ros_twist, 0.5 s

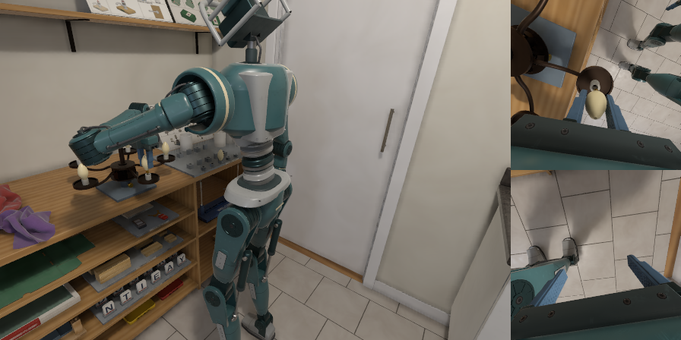R 83 -329 482, 0 0 -100, 0 -100 0, 110. L 404 154 981, 0 0 -100, -100 -6 0, 33. Base. Camera -478 794 1421, 47 -79 -41, -85 -53 5

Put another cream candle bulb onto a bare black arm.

right_twist: {linear: {x: 0.000, y: 0.000, z: 0.000}, angular: {x: 0.00, y: 0.00, z: 0.00}}
right_gripper: {position: 0.110}
left_twist: {linear: {x: 0.003, y: -0.001, z: -0.006}, angular: {x: 0.00, y: 0.00, z: 0.08}}
left_gripper: {position: 0.023}
cmd_vel: {linear: {x: 0.000, y: 0.000}, angular: {z: 0.000}}
